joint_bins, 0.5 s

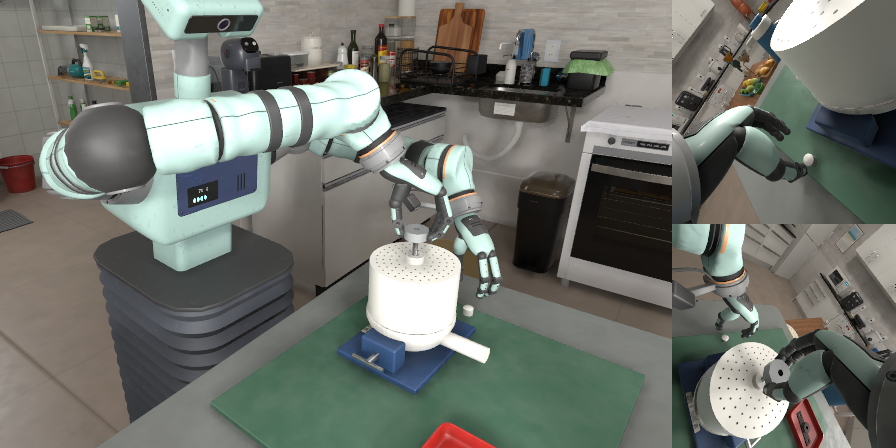R joints 108 43 -75 96 -124 79 -151, 526 26 205, 0 0 -100, 87 50 0, 28, tips 13 16 104, 20 58 105, 6 57 105. L joints 62 54 -42 105 82 -89 61, 558 159 73, 0 0 -100, -93 37 0, 45, tips 13 -11 105, 20 -68 106, 5 -69 105. Torso joints 239. Base. Camera 848 -534 491, -59 70 -40, 76 65 0

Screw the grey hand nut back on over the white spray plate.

124 127 126 130 124 125 132 42 128 128 128 128 128 128 128 128 128 128 128 128 128 128 128 128 142 128 128 128 128 128 128 128 128 128 128 128 128 128
